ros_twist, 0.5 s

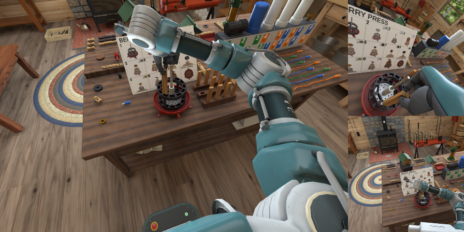R 589 -126 271, 0 1 -100, 72 -69 0, 1, tips 15 35 124, 16 57 126, 6 45 63, -10 43 55, -22 42 51. Base. Camera 124 -24 629, 55 -17 -82, -29 -96 0

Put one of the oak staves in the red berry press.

twist: {linear: {x: 0.001, y: -0.001, z: -0.026}, angular: {x: 0.00, y: 0.00, z: 0.00}}
gripper: {position: 0.000}
thumb: {thumb_x: 0.000, thumb_y: 0.000, thumb_z: 0.000}
index: {index_x: 0.000, index_y: 0.000, index_z: 0.000}
middle: {middle_x: 0.000, middle_y: 0.000, middle_z: 0.000}
ring: {ring_x: 0.000, ring_y: 0.000, ring_z: 0.000}
little: {little_x: 0.000, little_y: 0.000, little_z: 0.000}
cmd_vel: {linear: {x: 0.000, y: 0.000}, angular: {z: 0.000}}
